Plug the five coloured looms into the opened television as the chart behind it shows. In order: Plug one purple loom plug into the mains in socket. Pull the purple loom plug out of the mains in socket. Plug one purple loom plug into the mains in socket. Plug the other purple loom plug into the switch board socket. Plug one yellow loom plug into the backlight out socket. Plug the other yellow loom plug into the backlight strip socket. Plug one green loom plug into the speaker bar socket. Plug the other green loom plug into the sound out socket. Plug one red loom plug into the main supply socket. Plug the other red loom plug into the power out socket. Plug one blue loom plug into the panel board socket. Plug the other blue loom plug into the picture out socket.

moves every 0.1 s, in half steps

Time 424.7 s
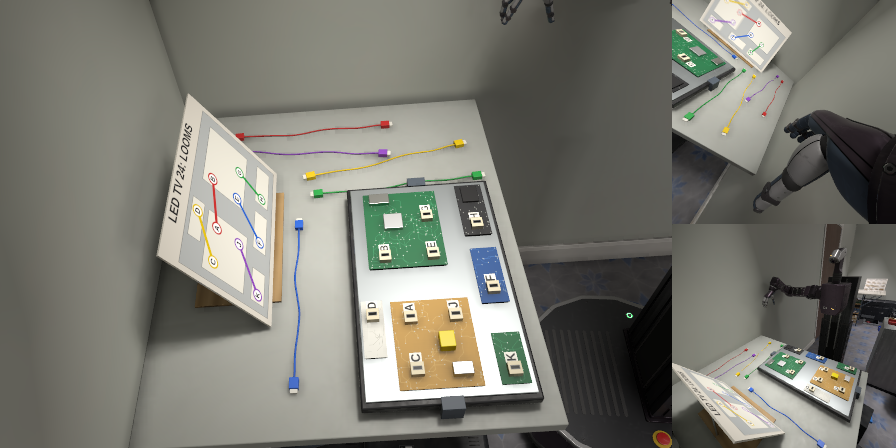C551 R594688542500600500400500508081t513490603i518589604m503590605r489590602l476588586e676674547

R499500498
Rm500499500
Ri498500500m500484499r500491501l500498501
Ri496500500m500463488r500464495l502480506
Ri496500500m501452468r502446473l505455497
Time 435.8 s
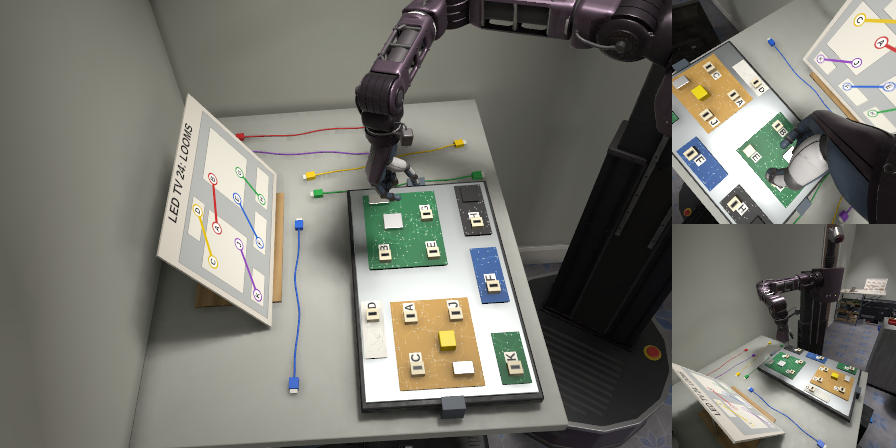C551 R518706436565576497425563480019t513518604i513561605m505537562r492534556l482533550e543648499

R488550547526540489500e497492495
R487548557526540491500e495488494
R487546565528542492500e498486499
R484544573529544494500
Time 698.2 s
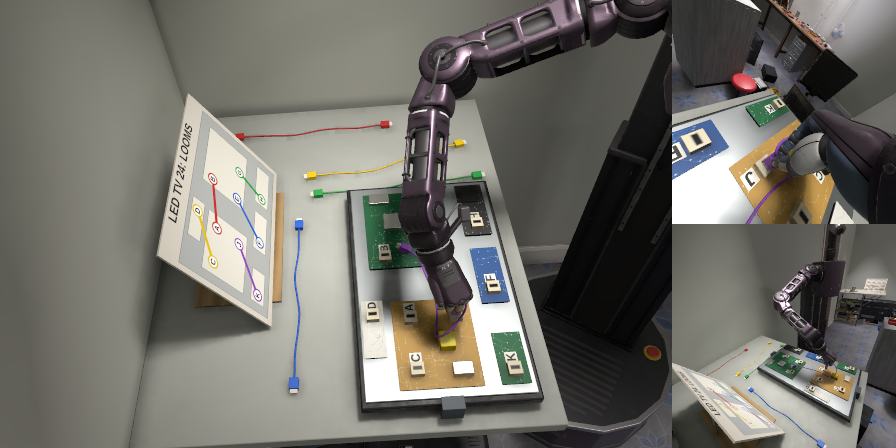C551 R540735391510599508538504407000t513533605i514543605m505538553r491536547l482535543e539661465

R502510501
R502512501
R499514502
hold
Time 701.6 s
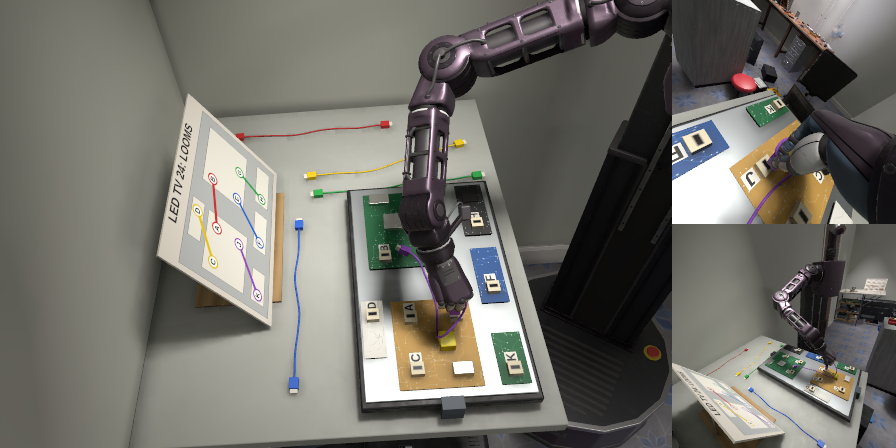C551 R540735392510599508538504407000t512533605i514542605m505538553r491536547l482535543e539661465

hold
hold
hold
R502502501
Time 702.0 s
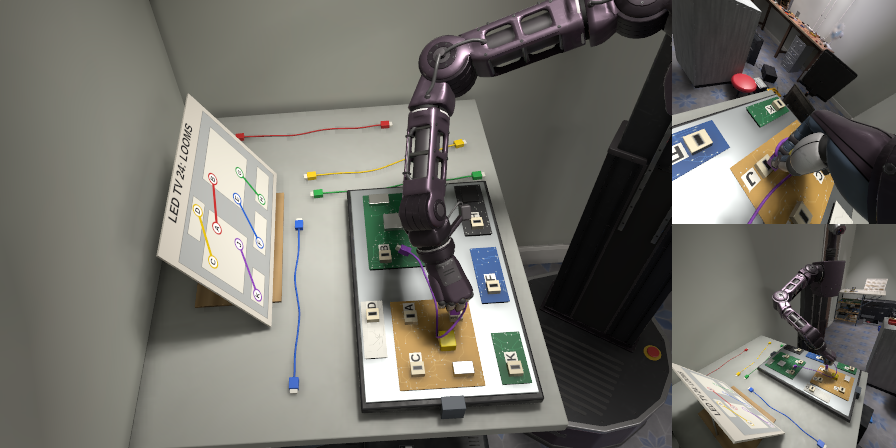C551 R540735392510599508538504407000t512533605i514543605m505538553r491536547l482535543e539661466

R502498501
R504496501
R508496502
R509496505
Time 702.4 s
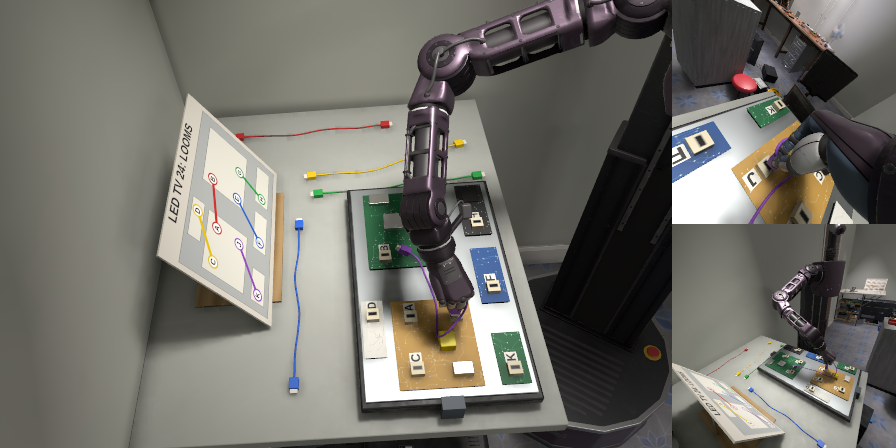C551 R540734392510599509538504407000t512533605i514543605m505538553r491536547l482535543e539660466

R510496507
R509498505
hold
hold
hold
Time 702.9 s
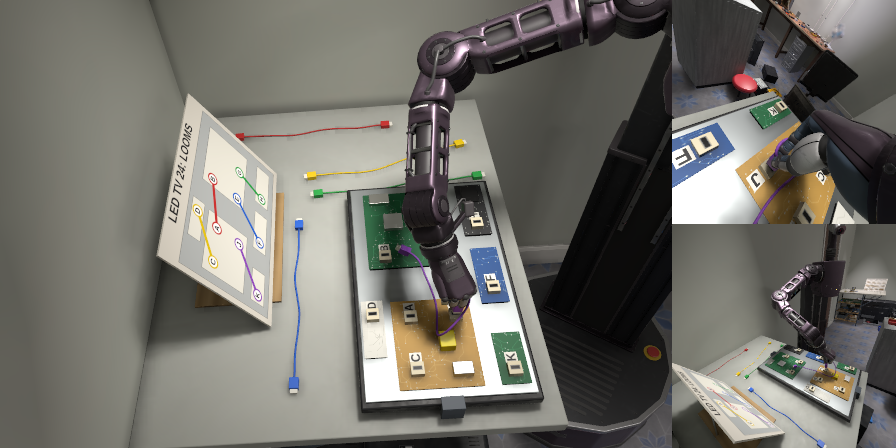C551 R541734393510599509538504408000t512533605i514543605m505538553r491536547l482535543e538660467

hold
R501498498503502497500
R499498498506504493500
R495500494510510488500
R495502494513514483500
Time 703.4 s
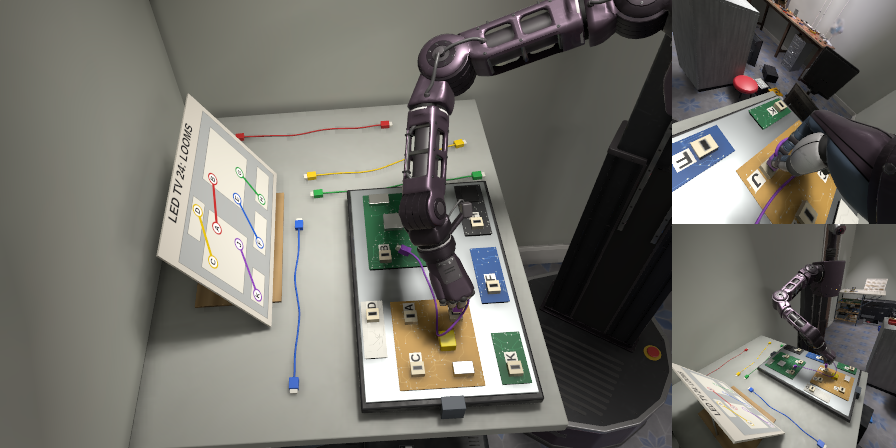C551 R541734393515598512535506406000t512533605i514543605m505538553r491536547l482535543e539660465

R495504494511512485500
R497504495508508488500
R499504498506506495500
R502504499502502499500
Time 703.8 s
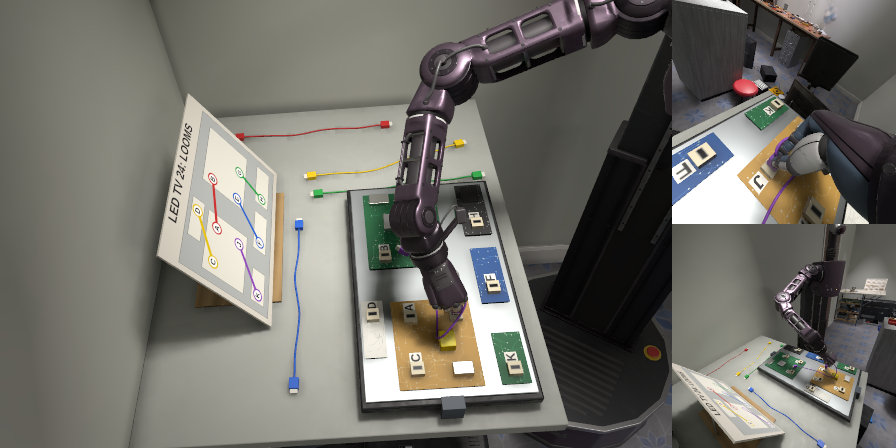C551 R540735392525595517529509405000t512533605i514543605m505538553r491536547l482535543e539662462

R502504501
hold
hold
R502502501
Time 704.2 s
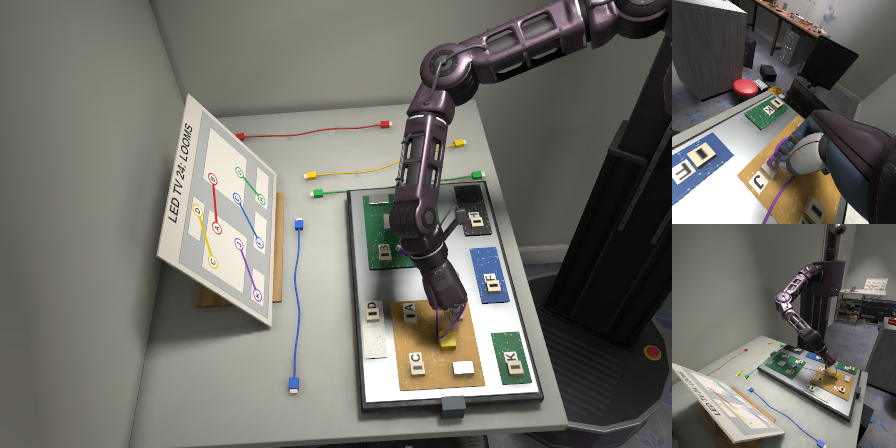C551 R540735392525595517529510405000t512533605i514543605m505538553r491536547l482535543e539662462

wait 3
R502500501
R499500502
hold
R500502500
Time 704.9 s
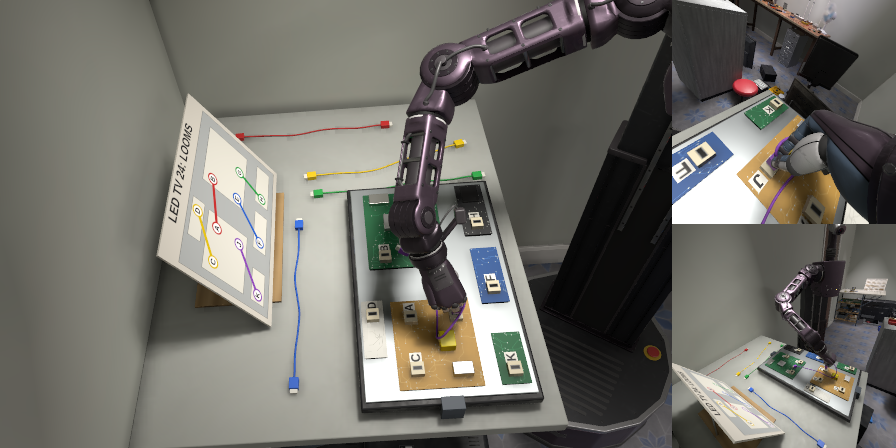C551 R540735392525595517529510405000t512533605i514543605m505538553r491536547l482535543e539662462

R502504501
hold
R504504501
R502504499
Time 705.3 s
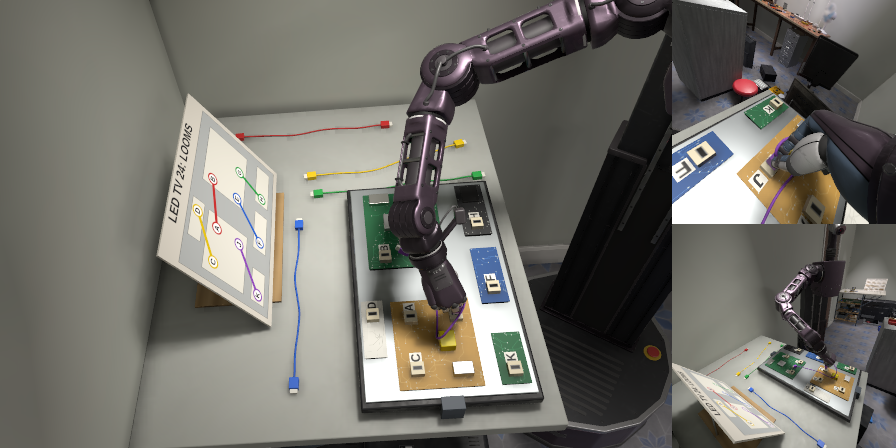C551 R540735392525595517529510405000t513533605i514543605m505538553r491536547l482535543e539662462

R502504499
hold
hold
R504500501
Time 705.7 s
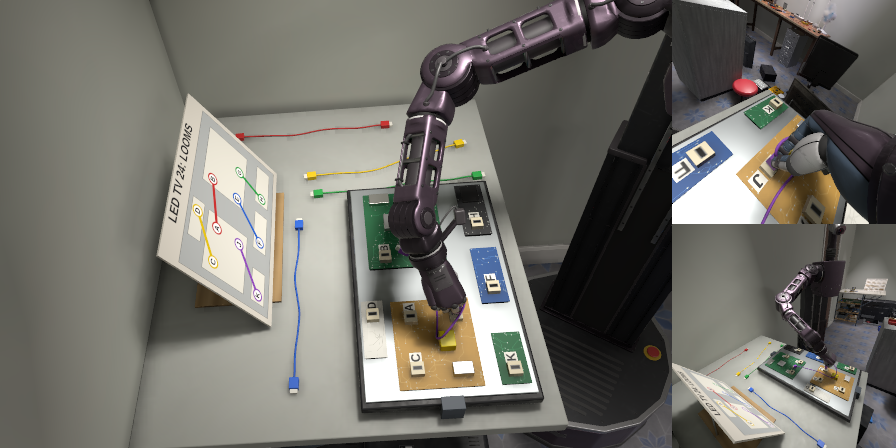C551 R539735392525595517529509405000t512533605i514543605m505538553r491536547l482535543e539662462

R504498501
R502498501
R502496501
hold
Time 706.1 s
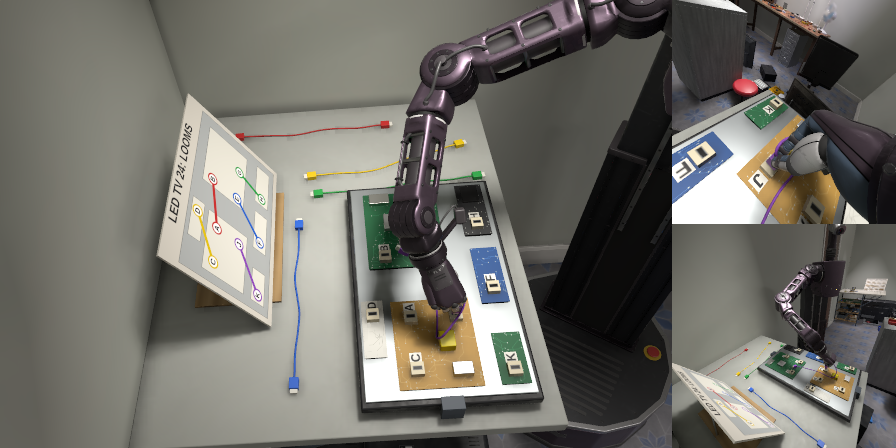C551 R540735392525595517529510405000t512533605i514543605m505538553r491536547l482535543e539662462

R502500499
R502502499
R504504499
R504506501
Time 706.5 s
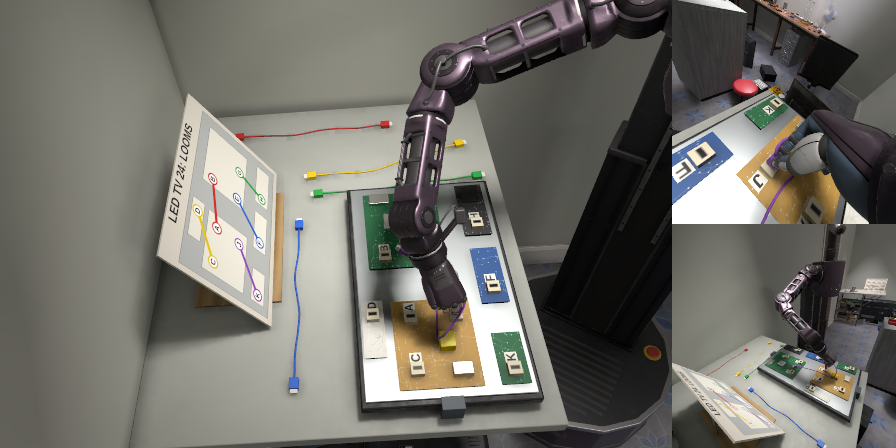C551 R540735392525595517529510405000t512533605i514543605m505538553r491536547l482535543e539662462

R502506501
hold
hold
hold
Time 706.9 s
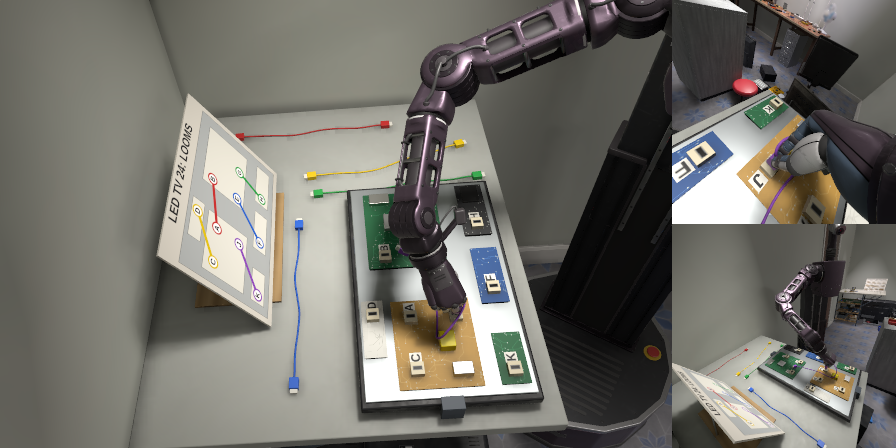C551 R540735392525595517529509405000t512533605i514543605m505538553r491536547l482535543e539662462

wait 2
R502500501
R502498501
R502496499
R502496499
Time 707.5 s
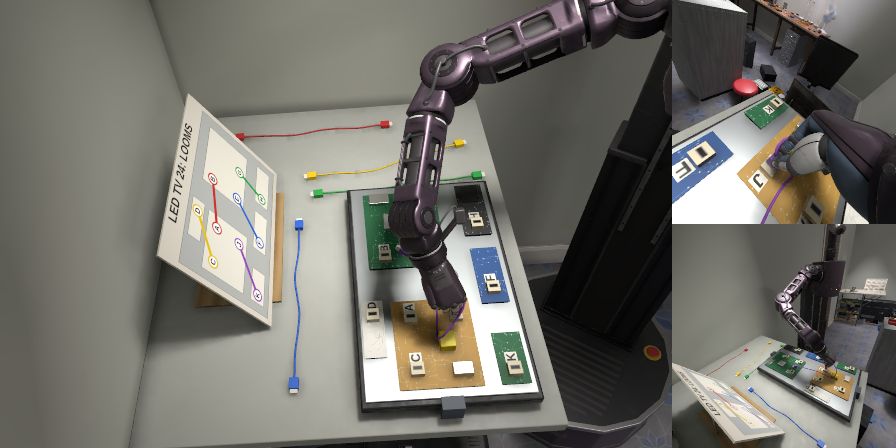C551 R540735392525595517529510405000t512533605i514543605m505538553r491536547l482535543e539662462

hold
hold
R500500500
R500504500
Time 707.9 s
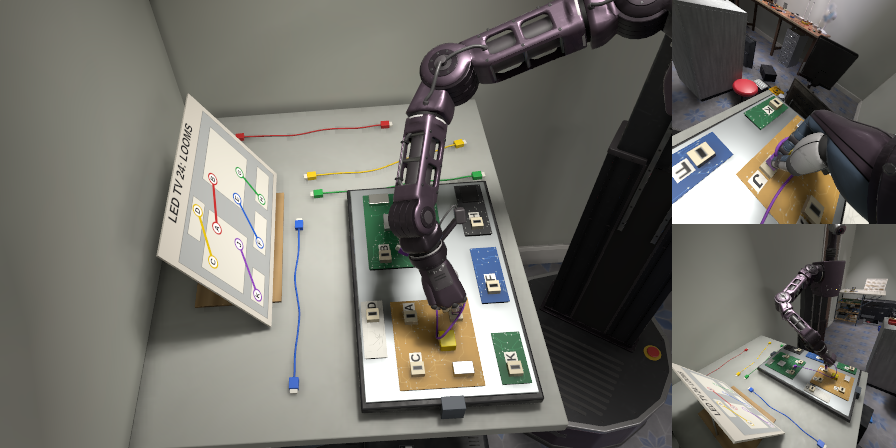C551 R539735392525595517529510405000t512533605i514543605m505538553r491536547l482535543e539662462

R502506501
R504506501e499496498
hold
R502504501
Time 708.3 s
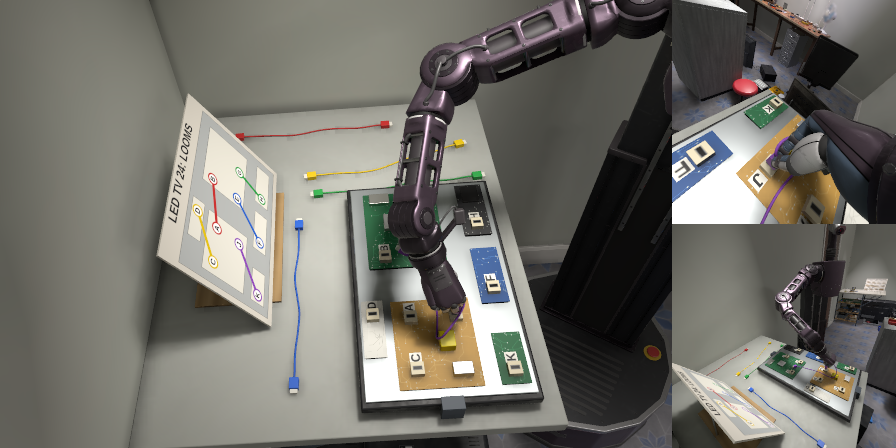C551 R539735392525595517529509405000t512533605i514543605m505538553r491536547l482535543e539661461

hold
hold
hold
R504500501
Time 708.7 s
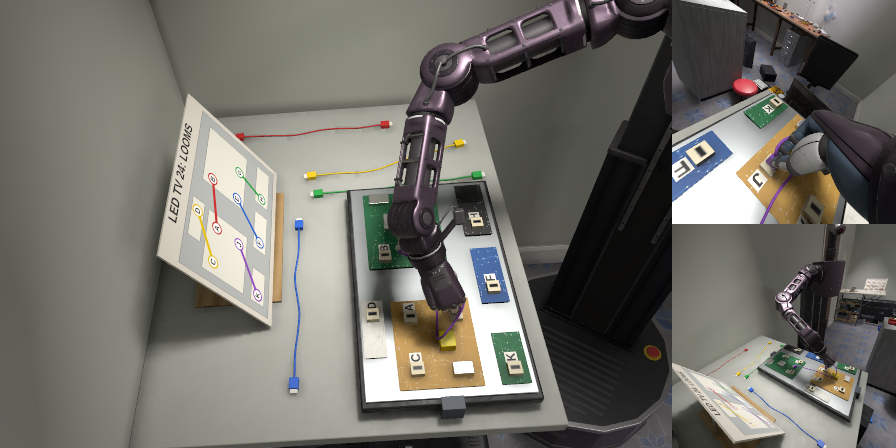C551 R539735392525595517529509405000t512533605i514543605m505538553r491536547l482535543e539661461

R504496501
R502494501
R502494499
hold
